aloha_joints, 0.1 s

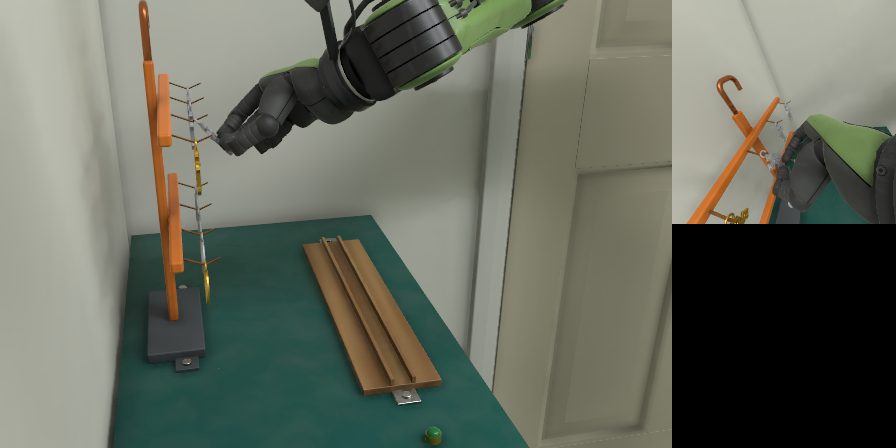R joints -1 58 88 -90 161, 404 -676 216, 53 -59 -62, -78 -62 -7, 2, tips 18 34 107, 19 57 108, 7 45 63, -11 43 56. Torso joints 779. Camera 985 -278 438, -83 -39 -40, -42 91 0
[-0.020, 1.005, 1.538, -1.576, 2.808, 0.02, 0.018, 0.034, 0.107, 0.019, 0.057, 0.108, 0.007, 0.045, 0.063, -0.011, 0.043, 0.056, 0.779]

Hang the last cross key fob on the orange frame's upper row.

[-0.014, 1.000, 1.531, -1.571, 2.803, 0.00, 0.019, 0.041, 0.103, 0.020, 0.052, 0.106, 0.007, 0.044, 0.063, -0.011, 0.043, 0.056, 0.779]
